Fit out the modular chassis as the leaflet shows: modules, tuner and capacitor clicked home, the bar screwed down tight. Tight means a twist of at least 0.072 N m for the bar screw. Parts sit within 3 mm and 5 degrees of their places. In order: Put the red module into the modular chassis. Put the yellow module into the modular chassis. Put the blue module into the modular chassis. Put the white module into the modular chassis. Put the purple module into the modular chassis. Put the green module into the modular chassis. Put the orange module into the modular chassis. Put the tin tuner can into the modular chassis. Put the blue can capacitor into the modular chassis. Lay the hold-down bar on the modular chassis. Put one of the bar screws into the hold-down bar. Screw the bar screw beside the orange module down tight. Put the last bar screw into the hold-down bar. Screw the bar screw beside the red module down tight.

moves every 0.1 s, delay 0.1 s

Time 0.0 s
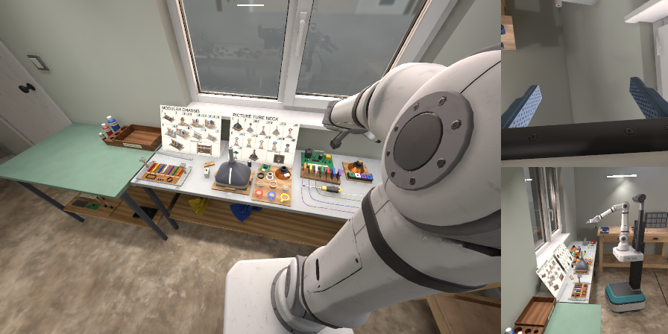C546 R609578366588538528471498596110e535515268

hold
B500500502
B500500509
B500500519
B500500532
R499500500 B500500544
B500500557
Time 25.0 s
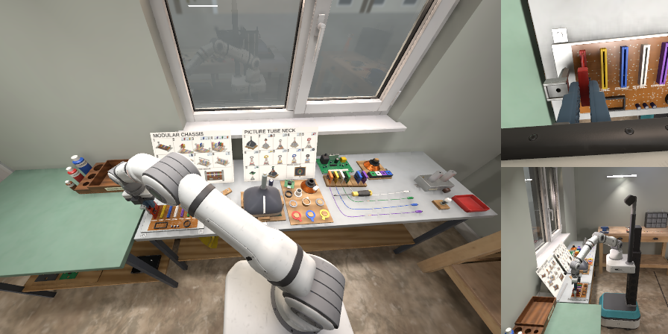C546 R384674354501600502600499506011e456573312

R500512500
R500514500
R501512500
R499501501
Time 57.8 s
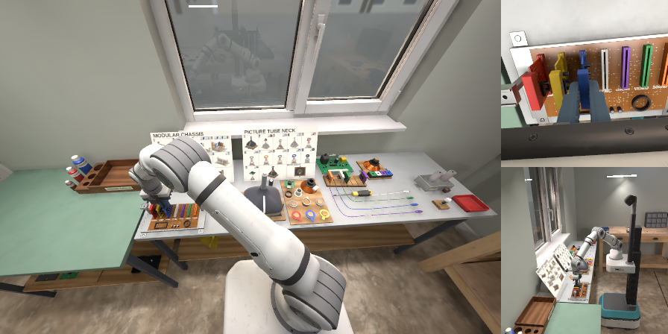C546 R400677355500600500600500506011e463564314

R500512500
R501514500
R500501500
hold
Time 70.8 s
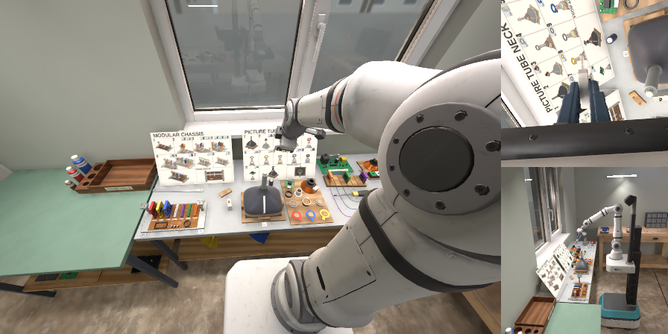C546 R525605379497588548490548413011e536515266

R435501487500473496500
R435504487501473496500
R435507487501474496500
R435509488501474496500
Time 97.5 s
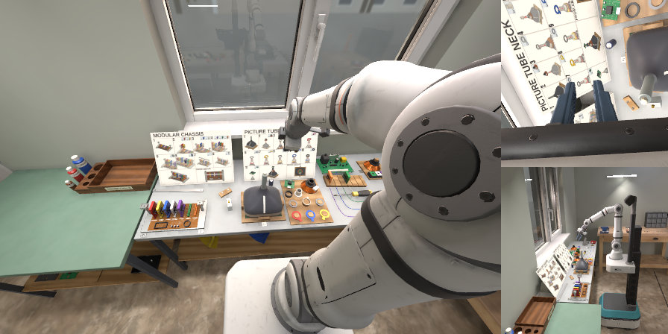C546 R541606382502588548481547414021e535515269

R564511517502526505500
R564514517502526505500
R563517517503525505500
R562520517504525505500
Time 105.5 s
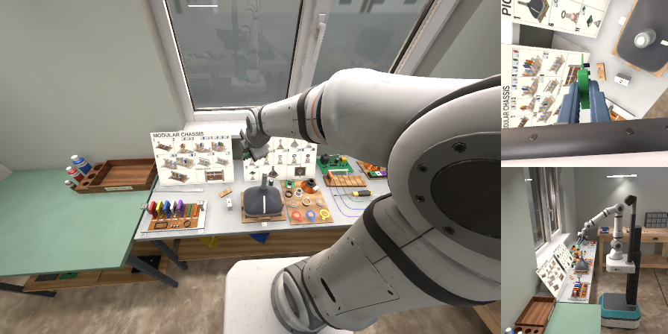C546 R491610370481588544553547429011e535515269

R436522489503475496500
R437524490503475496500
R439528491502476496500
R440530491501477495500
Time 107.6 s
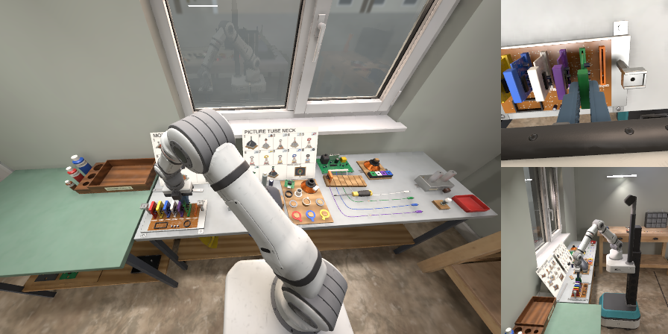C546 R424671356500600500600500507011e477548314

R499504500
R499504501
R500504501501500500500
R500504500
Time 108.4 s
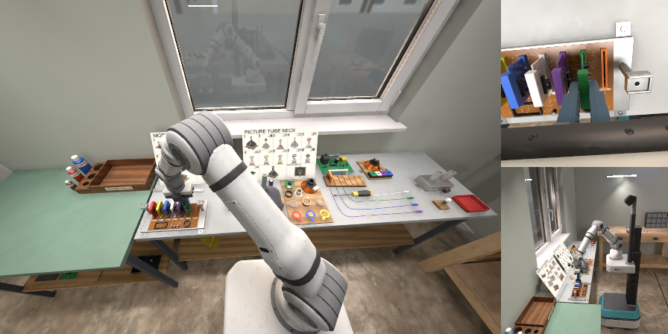C546 R424674356500600500600500507011e476550314

R500507501
R500508501
R500508501500500500500
R500510501
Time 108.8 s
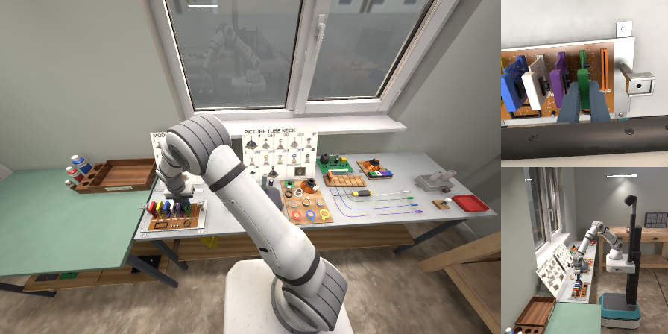C546 R424676357500600500600500507011e475551315

R500511501
R500512501
R500500500
hold
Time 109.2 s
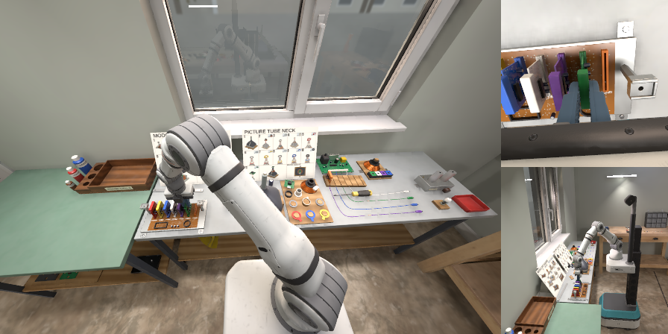C546 R423677357500600500600500507011e474552316

hold
hold
hold
hold
R500499500
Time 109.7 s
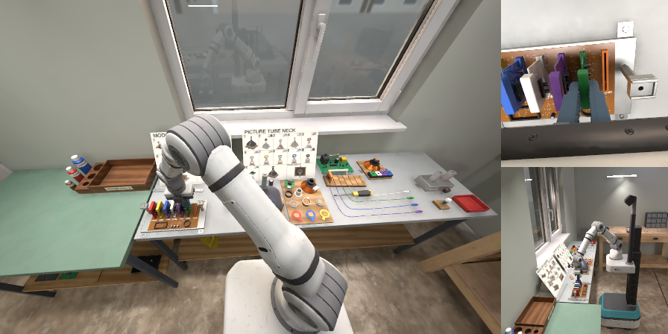C546 R424677356500600500600500507011e475551315

R500498500
R500497500
hold
hold
R500499500
hold
hold
hold
R500500500
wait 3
R500500500500500500510
hold
hold
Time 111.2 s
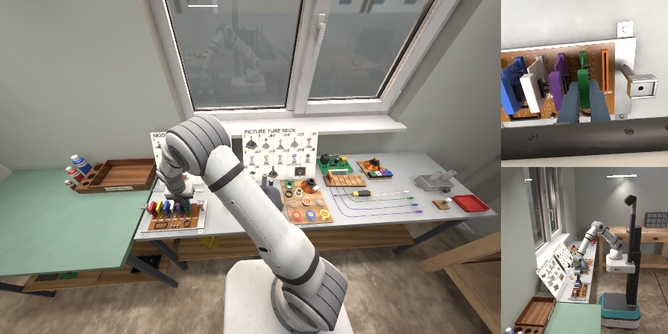C546 R424677356500600500600500507018e475551315

hold
hold
hold
R500484500
R503468500501501500500
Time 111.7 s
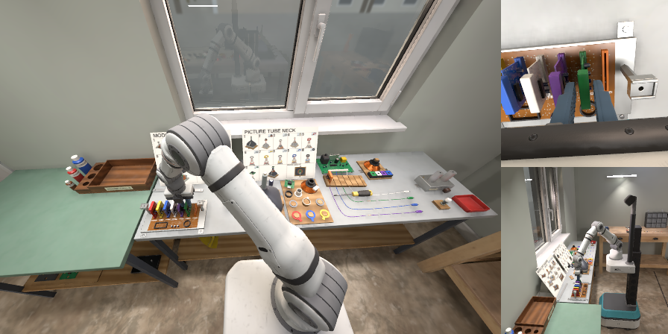C546 R424675356501600500600499507021e476550314

R514454502502506502500
R526451505504511505500
R535450508507516509500
R540451509510518513500
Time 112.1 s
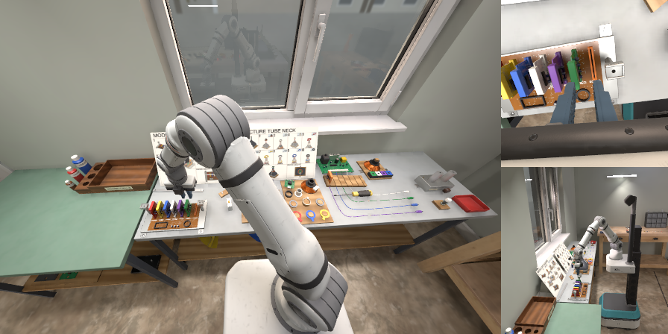C546 R432656358494600507600507493021e489536307

R541453510512519516500
R541455511513519518500
R542457511513520518500
R545458511511522516500
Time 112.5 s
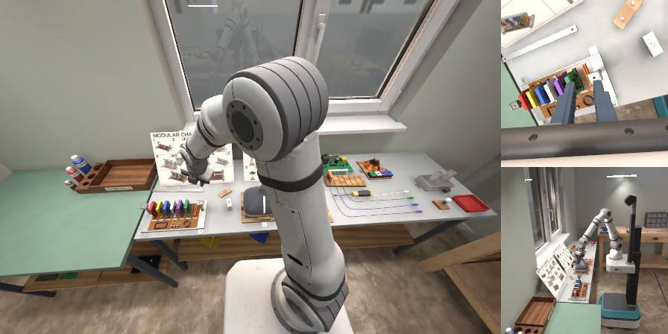C546 R449637363475593528589533470021e512522294

R548459511506523513500
R551461511501524509500
R553464512498525507500
R556467512496526506500
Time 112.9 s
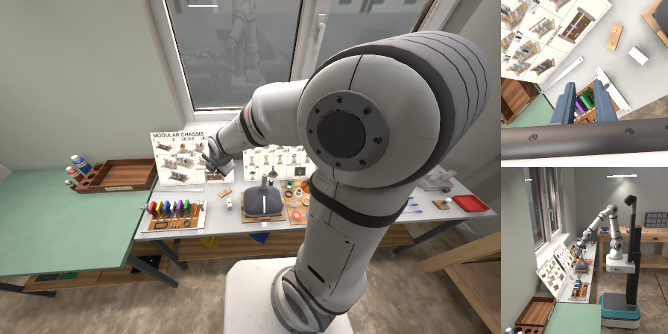C546 R470621367473587541569548445021e528516279

R558470512495527505500
R559473513495528505500
R561477514496529505500
R562481515497529506500
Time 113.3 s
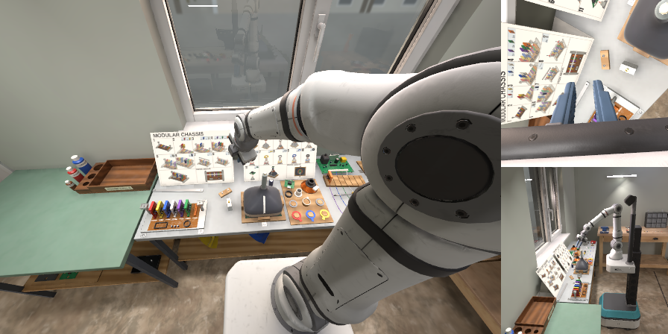C546 R494610372482588545538548421021e535515269

R564485516498529506500
R564489517498530506500
R565494517498530506500
R565500518499530506500
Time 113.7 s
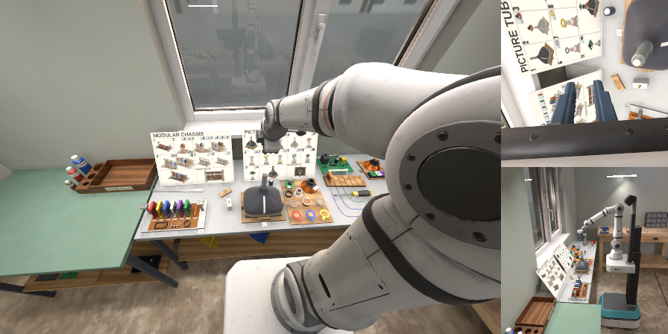C546 R519605379492588548498548412021e536515266

R565506519500530506500
R564510519501529506500
R563515519501529507500
R562519519502528507500
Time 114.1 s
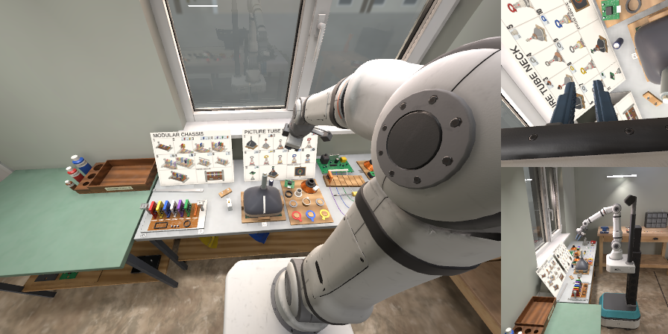C546 R545608386503587549458546422021e536515274

R560524520502527507500
R558527520503527507500
R556531519503526507500
R555534518501525508500
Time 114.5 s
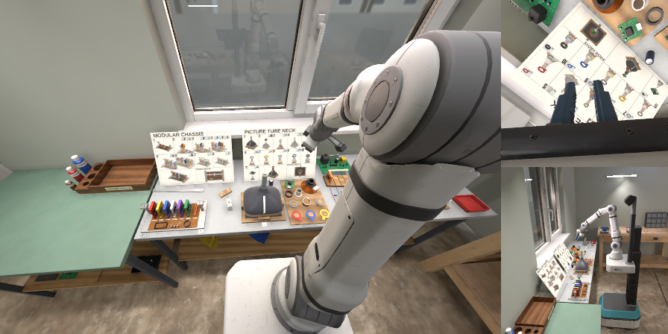C546 R569619394513586549428542445021e541518288

R553538517496524509500
R551541517491524509500
R547543515485523510500
R544544513481521511500
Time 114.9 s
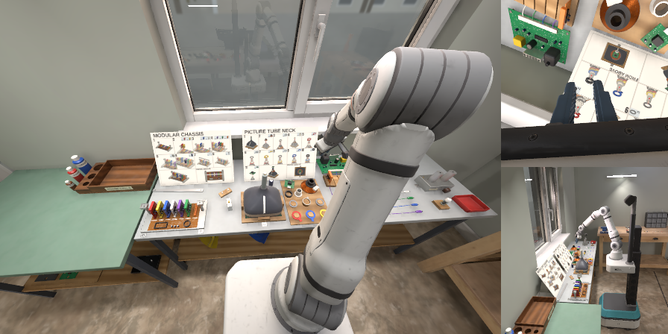C546 R589634400515593534409526469021e552526309

R542546511480520511500
R541548511481519509500
R536550510485517507500
R531550509489515505500
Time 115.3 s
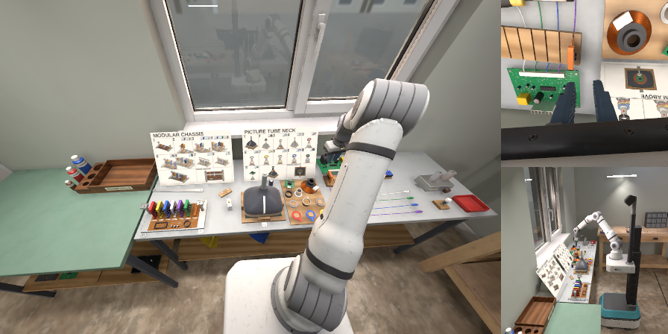C546 R605654404507600506401507491021e566544330

R519543506494510502500
R508533503498505500500
R501518501
hold
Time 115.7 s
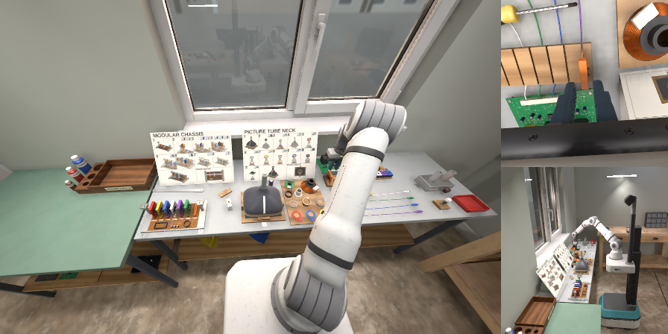C546 R610668406505600500400505500021e572555338

R500500500
hold
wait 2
R501510500500501500500
R502520501
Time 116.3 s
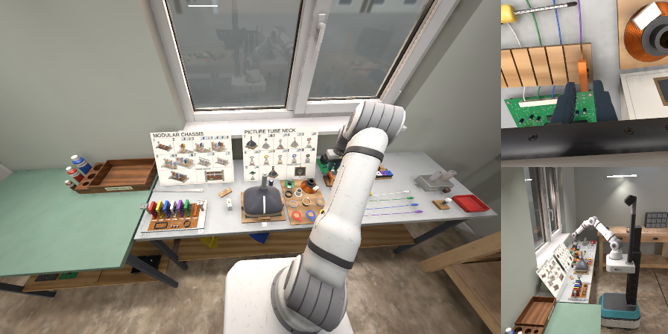C546 R610668406505600500400505500021e572555339

R502523501
R502517501
R501513499
R501511499
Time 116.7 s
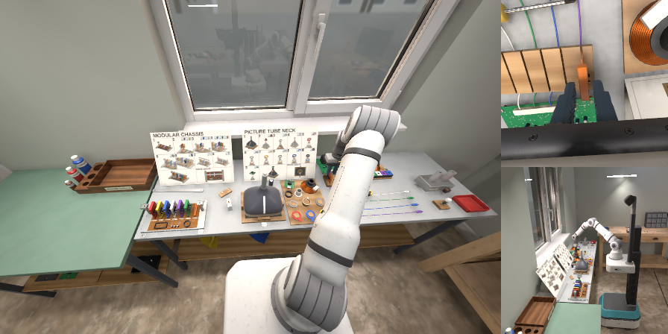C546 R611676406505600500400505501021e574560342

hold
R500502500
hold
hold
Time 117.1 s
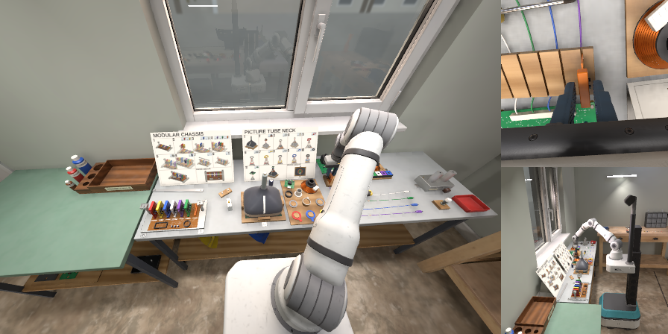C546 R611679406505600500400505501021e574561342

R500500500500500500479
hold
hold
hold
hold
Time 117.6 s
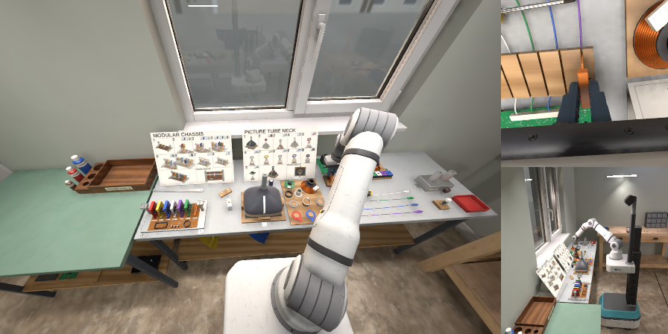C546 R611679406505600500400505501011e574561342

hold
R500499500500500501500
R501499500500500504500
R502497500500500505500
R502495499500500504500
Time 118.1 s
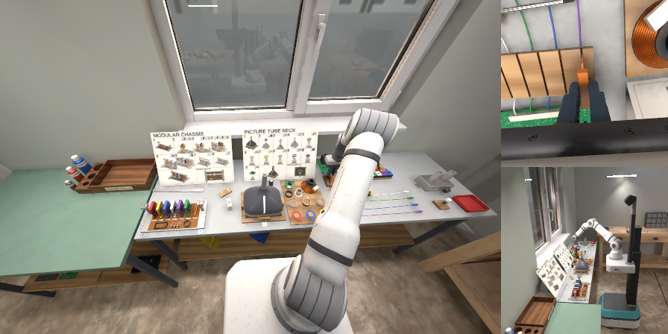C546 R612678406501600500400501501011e576561342

R502490500
R501484500
R500484500
hold
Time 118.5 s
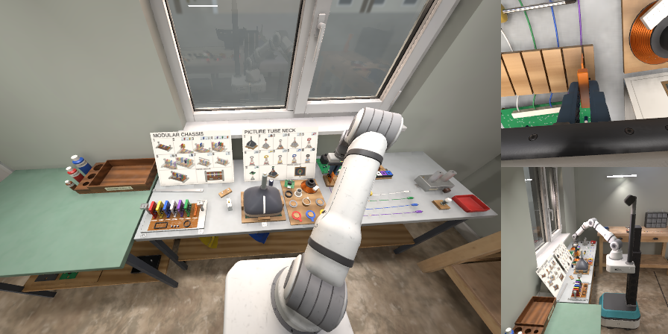C546 R612673406500600500400500501011e575559340

hold
hold
hold
R500485499
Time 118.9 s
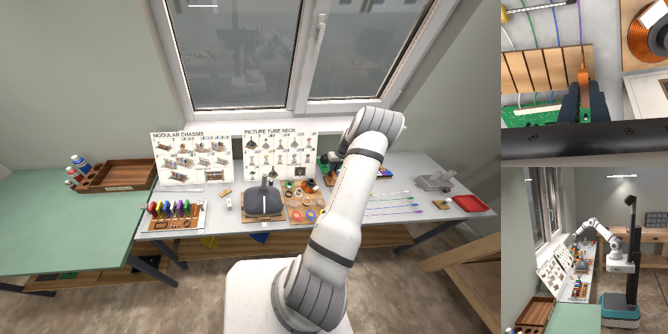C546 R612673406500600500400500501011e575559340

R499469499
R494452498502496499500
R487445496504491497500
R476444493509487494500
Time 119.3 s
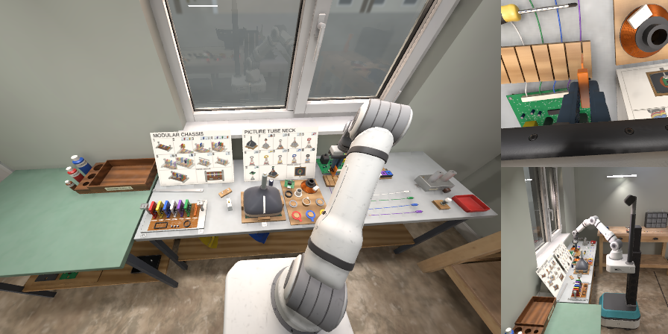C546 R610656405502600503400502495011e570549333

R467447490514484491500
R461452488518481489500
R459456488520480488500
R457459487519479487500
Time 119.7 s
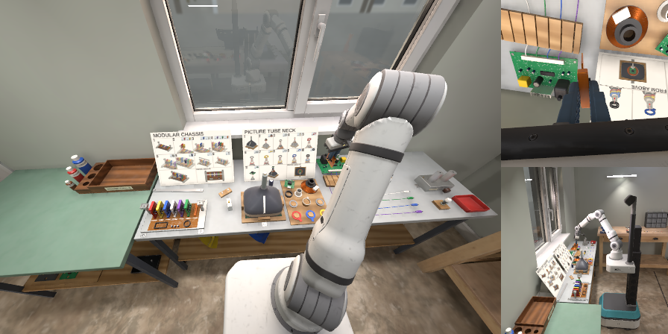C546 R595636401512595528406520473011e556529313

R454460486516478487500
R451461485510477489500
R449464484505476490500
R446467482500475491500
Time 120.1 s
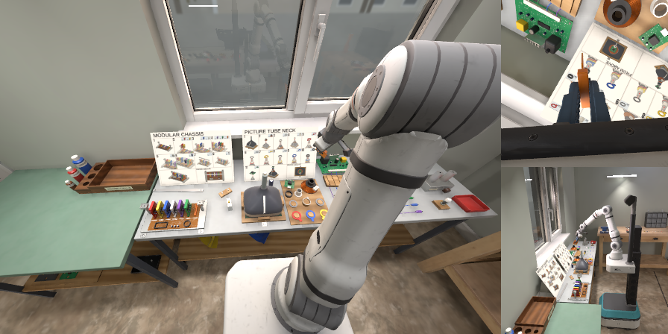C546 R576620395515586548424541450011e543519292

R444470481497474492500
R442473481495473493500
R441476482496472493500
R439480482497471492500
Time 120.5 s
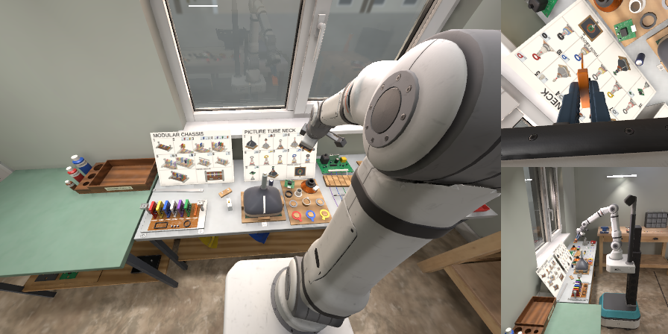C546 R552609387507587549453546425011e536516276

R437483481497470492500
R436488482497469493500
R435492483498469493500
R434497483499469493500
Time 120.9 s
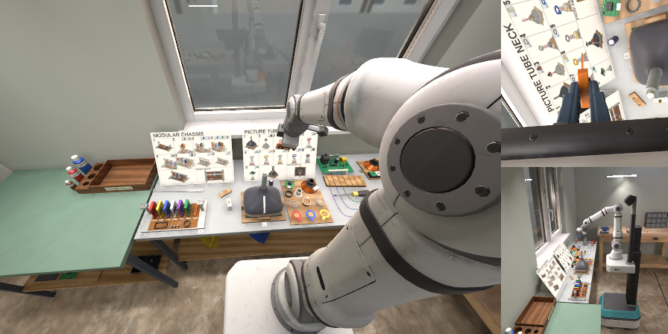C546 R527603380497588548494548412011e535515266

R434501483500469494500
R434506484501469494500
R434511485501470494500
R435516486502470494500
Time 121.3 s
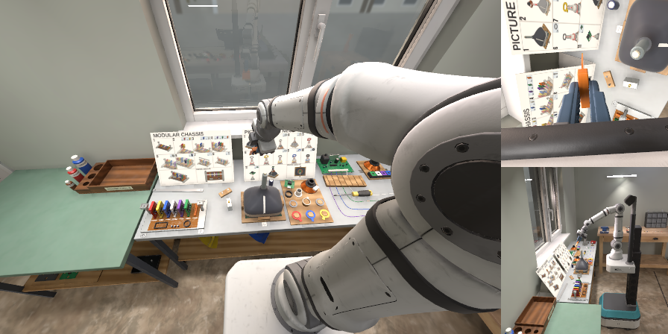C546 R500605373485588545536547419011e536515266

R436519487502470494500
R437523487503471495500
R438526488503472495500
R440530489503473494500
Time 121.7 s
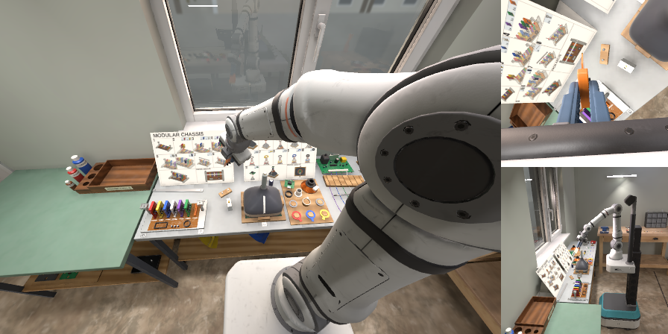C546 R475614367475588541568546443011e531516274

R441533490501474493500
R444537489497475490500
R447539489492476486500
R452542489488477483500
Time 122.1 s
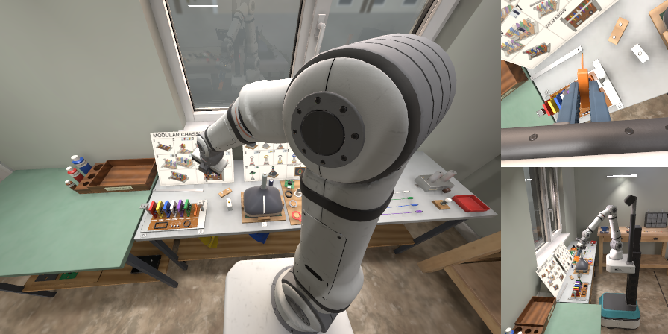C546 R452628363475592530589533470011e517519288

R456544489485479482500
R461549489485480483500
R466553490486482484500
R475557493490484489500
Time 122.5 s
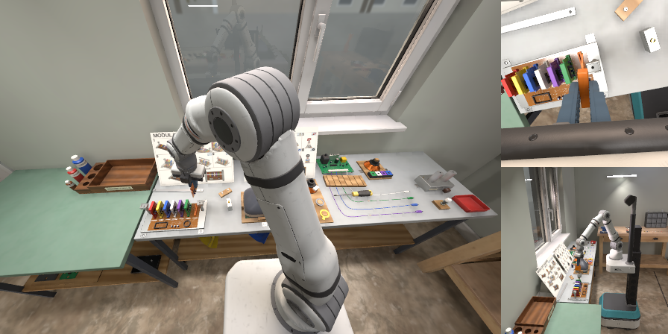C546 R436648358494600505600506494011e494532305

R484558496494487493500
R493549498498492497500
R498536499
R500518500500499501500
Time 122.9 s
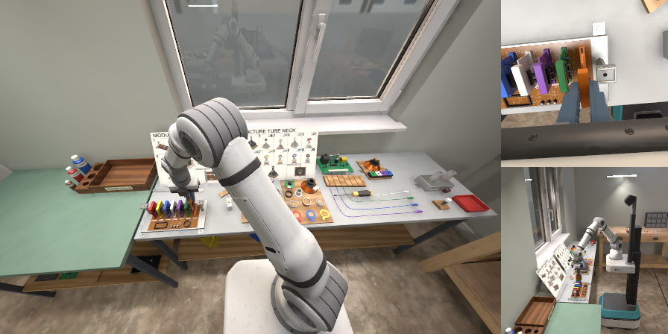C546 R432668357501600500600499506011e482544313

R501506500
hold
hold
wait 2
R500501500
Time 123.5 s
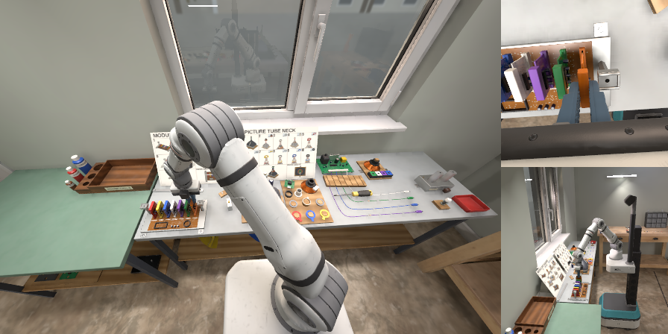C546 R432670357500600499600500507011e482545314

R499502500
R499504500
R499504500501501499500
R500504500
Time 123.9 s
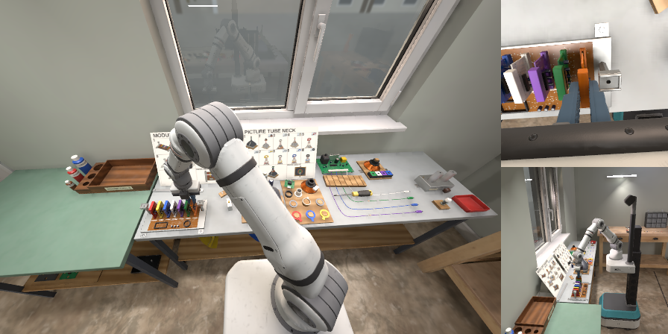C546 R432671357501600500600500506011e481545314

R499504500
R500505500
R500506500
R500506499
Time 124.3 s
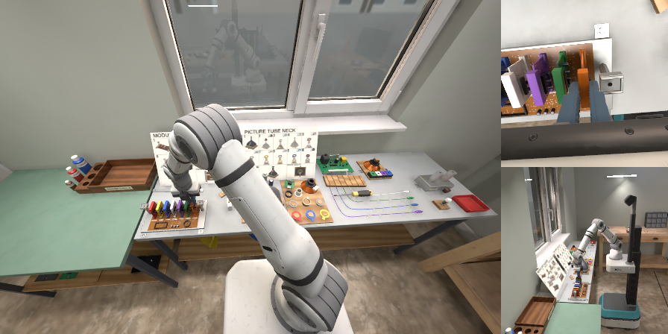C546 R432673357501600500600499506011e480547315

R500505499
R500506500
R500507500
R500508500
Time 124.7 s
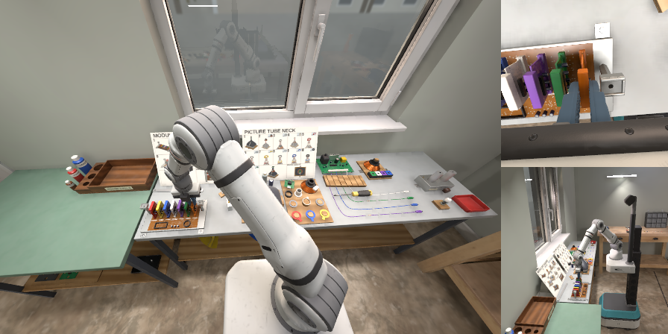C546 R432675357501600500600499506011e479547315

R500509500
R500511500
R500512500
R500511500
